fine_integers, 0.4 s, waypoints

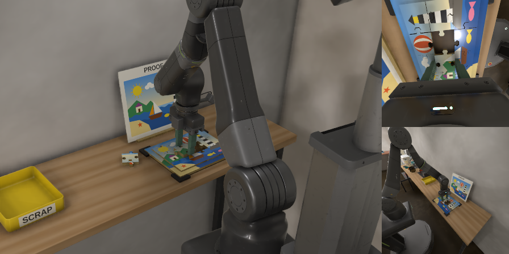R 505 -82 35, 0 0 -100, -99 -15 0, 47. Base. Camera -574 586 822, 73 -47 -49, -51 -86 5
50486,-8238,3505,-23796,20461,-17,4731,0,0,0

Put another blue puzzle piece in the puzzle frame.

50435,-8169,2867,-23794,20460,-20,4126,7,-1,2
